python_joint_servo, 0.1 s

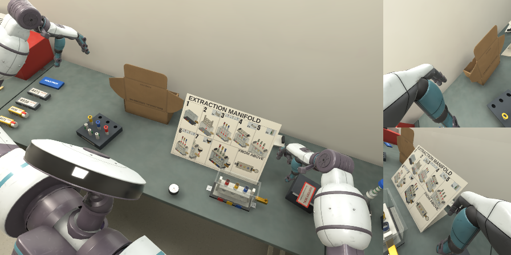R joints 127 64 -82 93 108 -63 -19, 794 -326 170, -4 10 -99, 69 72 5, 55, tips 21 6 153, 21 109 155, 9 54 92. L joints 34 77 46 107 82 -99 8, 547 638 320, 0 0 -100, -100 0 0, 119, tips 21 13 152, 30 -130 154, 6 -130 154. Torso joints 281. Camera 39 -313 1063, 56 33 -76, 61 -78 11
right.servo_j([2.209, 1.118, -1.424, 1.621, 1.888, -1.094, -0.328])
right.gripper.move(0.055)
right.move_thumb(0.021, 0.006, 0.153)
right.move_index(0.021, 0.109, 0.155)
right.move_middle(0.009, 0.054, 0.092)
left.servo_j([0.602, 1.349, 0.799, 1.869, 1.437, -1.730, 0.138])
left.gripper.move(0.119)
left.move_thumb(0.021, 0.013, 0.152)
left.move_index(0.030, -0.130, 0.154)
left.move_middle(0.006, -0.130, 0.154)
torso.move(0.281)

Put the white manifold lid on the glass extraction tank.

right.servo_j([2.213, 1.023, -1.443, 1.491, 1.849, -1.072, -0.254])
right.gripper.move(0.060)
right.move_thumb(0.021, 0.003, 0.153)
right.move_index(0.021, 0.112, 0.155)
left.servo_j([0.604, 1.351, 0.800, 1.867, 1.439, -1.730, 0.138])
